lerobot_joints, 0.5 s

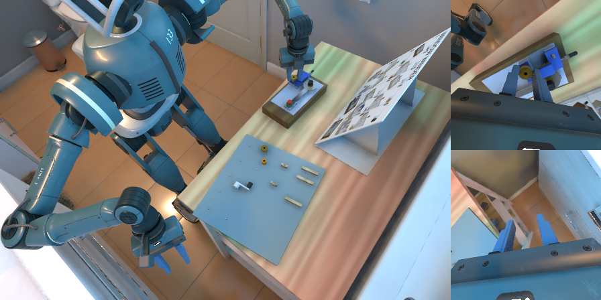R joints 33 72 -25 125 -122 95 68, 434 -380 159, 41 -19 -89, -49 -87 -4, 41. L joints 89 81 -99 119 -95 82 167, 361 361 83, -1 0 -100, 79 61 -1, 25. Torso joints 365. Base. Camera 676 -365 894, -37 36 -86, 82 57 -12
{"right_j1.pos": 33.0, "right_j2.pos": 71.7, "right_j3.pos": -24.6, "right_j4.pos": 124.6, "right_j5.pos": -122.0, "right_j6.pos": 94.9, "right_j7.pos": 67.5, "right_grip.pos": 37, "left_j1.pos": 89.1, "left_j2.pos": 80.8, "left_j3.pos": -98.8, "left_j4.pos": 119.4, "left_j5.pos": -94.7, "left_j6.pos": 81.9, "left_j7.pos": 166.8, "left_grip.pos": 23, "t1.pos": 365.4, "forward.pos": 0.0, "left.pos": 0.0, "turn_left.pos": 0.0}

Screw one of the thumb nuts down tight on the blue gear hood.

{"right_j1.pos": 33.0, "right_j2.pos": 71.7, "right_j3.pos": -24.6, "right_j4.pos": 124.6, "right_j5.pos": -122.0, "right_j6.pos": 94.9, "right_j7.pos": 67.5, "right_grip.pos": 37, "left_j1.pos": 88.7, "left_j2.pos": 80.8, "left_j3.pos": -98.4, "left_j4.pos": 119.4, "left_j5.pos": -94.7, "left_j6.pos": 82.1, "left_j7.pos": 156.8, "left_grip.pos": 0, "t1.pos": 365.4, "forward.pos": -0.1, "left.pos": 0.0, "turn_left.pos": 0.0}
